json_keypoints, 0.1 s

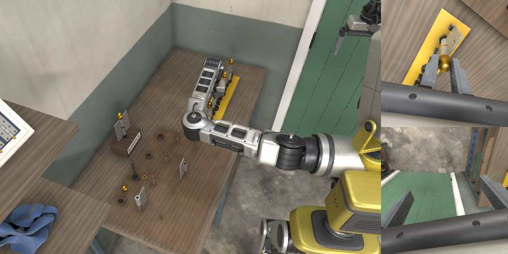R 403 -4 477, 0 0 -100, 0 100 0, 110. L 431 467 150, 0 0 -100, -6 100 0, 20. Base. Camera -503 453 1082, 65 7 -76, 11 -99 0
{"right": {"points": [403.4, -4.4, 597.5, 403.5, -69.4, 477.5, 403.5, 60.6, 477.5]}, "left": {"points": [430.4, 466.5, 269.9, 429.4, 486.8, 149.9, 431.9, 446.4, 149.9]}, "base": [0.0, 0.0, 0.000]}

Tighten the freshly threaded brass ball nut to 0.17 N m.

{"left": {"points": [430.4, 466.6, 269.9, 429.1, 492.3, 149.9, 432.2, 440.9, 149.9]}}
